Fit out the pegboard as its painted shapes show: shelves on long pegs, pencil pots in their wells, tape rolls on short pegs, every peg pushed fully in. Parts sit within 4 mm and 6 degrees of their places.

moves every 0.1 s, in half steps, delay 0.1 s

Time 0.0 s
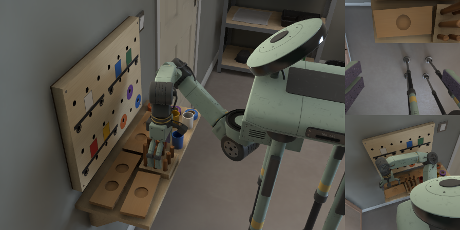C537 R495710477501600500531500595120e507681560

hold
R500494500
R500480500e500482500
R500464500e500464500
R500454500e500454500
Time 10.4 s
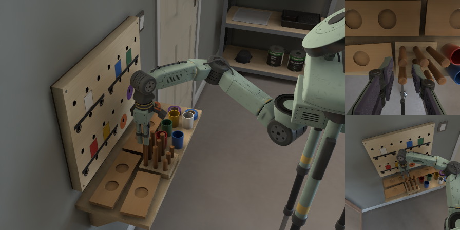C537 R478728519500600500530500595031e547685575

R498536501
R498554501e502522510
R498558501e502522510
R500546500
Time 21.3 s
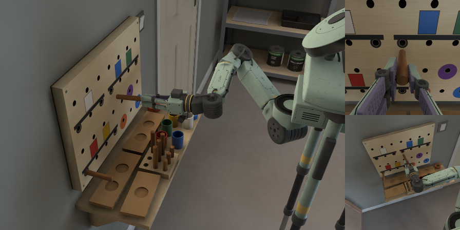C537 R480689527406512531531500595017e571680592

hold
hold
hold
R489502504
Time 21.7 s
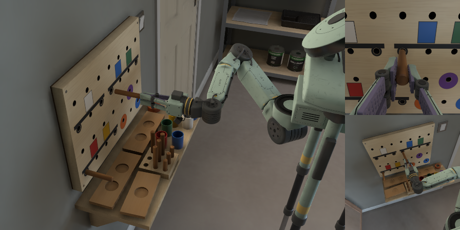C537 R479688527405500531531500595017e571680592

R479502508
R476502509
R477500508
R476500509e497500497
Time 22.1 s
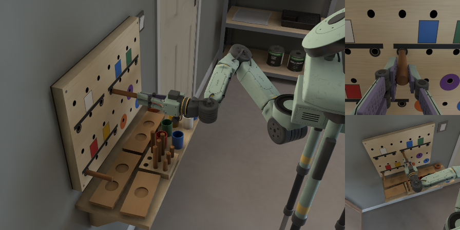C537 R476688528405500531531500595017e571681592

R472500510e496498495
R469500509e494500496
R471500508
R476500509
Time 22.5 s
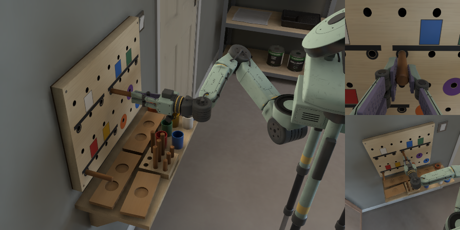C537 R470688530405500531531500595017e570681591

R481500507
R491500503
hold
hold
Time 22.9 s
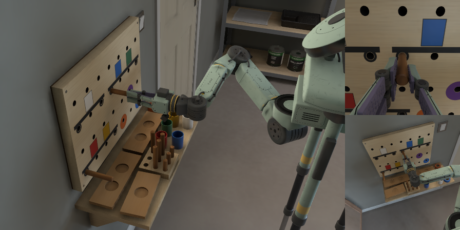C537 R467688531405500531531500595017e569682591

hold
R498500501500502500514
hold
hold
hold
